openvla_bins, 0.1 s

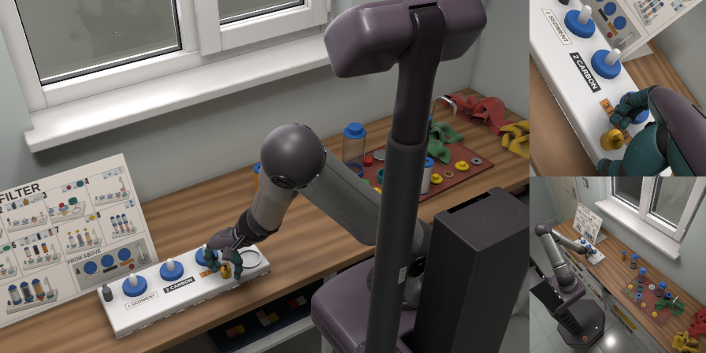R -96 225 1380, 4 80 60, -84 -30 45, 46, tips 15 13 124, 24 73 125, 6 75 125, -10 41 60, -22 40 53. Base. Camera 1868, -4 -79 -61

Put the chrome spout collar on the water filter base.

128 128 128 128 128 128 119 129 130 128 128 128 128 128 128 128 128 128 128 128 128 128 128 128 128
